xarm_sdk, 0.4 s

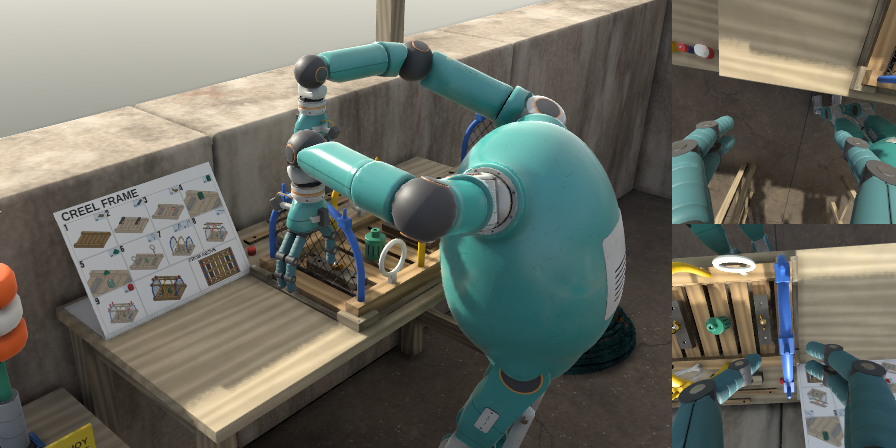R 441 104 310, -1 0 -100, 27 96 0, 48, tips 0 -33 145, 12 32 147, -12 31 146. L 270 413 265, 0 1 -100, -16 -99 -1, 110, tips 0 65 145, 12 -63 146, -12 -63 147. Base. Camera -361 1449 955, 43 -78 -44, -88 -48 0
right.set_servo_cartesian([440.8, 103.7, 310.2, -179.8, -0.3, 164.4])
right.set_gripper_position(323)
right.move_thumb(0.0, -33.4, 145.4)
right.move_index(11.5, 31.7, 146.7)
right.move_middle(-11.5, 31.5, 146.5)
left.set_servo_cartesian([269.5, 413.5, 264.9, -179.3, 0.1, -9.0])
left.set_gripper_position(744)
left.move_thumb(0.0, 64.7, 145.4)
left.move_index(11.5, -62.5, 146.3)
left.move_middle(-11.5, -63.0, 146.6)
base.move(0.0, 0.0, 0.0)

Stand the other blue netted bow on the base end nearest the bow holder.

right.set_servo_cartesian([419.1, 10.6, 335.3, -179.8, -0.4, 164.4])
right.set_gripper_position(330)
right.move_thumb(0.0, -34.3, 145.3)
right.move_index(11.5, 32.6, 146.5)
right.move_middle(-11.5, 32.2, 146.4)
left.set_servo_cartesian([269.5, 413.3, 264.8, -179.3, 0.2, -9.0])
left.set_gripper_position(743)
left.move_thumb(0.0, 65.2, 145.8)
left.move_index(11.5, -63.2, 146.1)
left.move_middle(-11.5, -63.3, 146.5)
base.move(-0.1, -0.1, 0.0)
